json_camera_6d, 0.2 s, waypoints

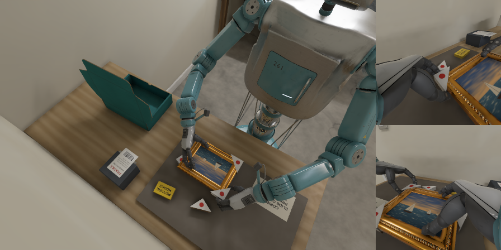R 51 132 892, 54 74 41, -55 67 -50, 96, tips 16 -10 122, 21 106 124, 4 107 125. L 148 274 827, -38 11 92, 74 -56 37, 56, tips 14 -11 125, 21 -83 126, 5 -80 125. Base. Camera 922, -1 -52 -85
{"right": {"position": [0.051, 0.132, 0.892], "rotation": [0.639, -0.045, -0.768, -0.548, 0.673, -0.496], "gripper": 0.096, "thumb": [0.016, -0.010, 0.122], "index": [0.021, 0.106, 0.124], "middle": [0.004, 0.107, 0.125]}, "left": {"position": [0.148, 0.274, 0.827], "rotation": [-0.557, -0.821, -0.126, 0.741, -0.560, 0.372], "gripper": 0.056, "thumb": [0.014, -0.011, 0.125], "index": [0.021, -0.083, 0.126], "middle": [0.005, -0.080, 0.125]}, "base": [0.000, 0.000, 0.000]}

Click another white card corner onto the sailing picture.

{"right": {"position": [0.052, 0.135, 0.896], "rotation": [0.641, -0.042, -0.767, -0.549, 0.672, -0.496], "gripper": 0.096, "thumb": [0.012, -0.007, 0.122], "index": [0.021, 0.106, 0.124], "middle": [0.003, 0.105, 0.125]}, "left": {"position": [0.147, 0.275, 0.827], "rotation": [-0.557, -0.821, -0.127, 0.741, -0.560, 0.371], "gripper": 0.074, "thumb": [0.015, -0.001, 0.125], "index": [0.021, -0.092, 0.126], "middle": [0.005, -0.092, 0.125]}, "base": [0.000, 0.000, 0.000]}
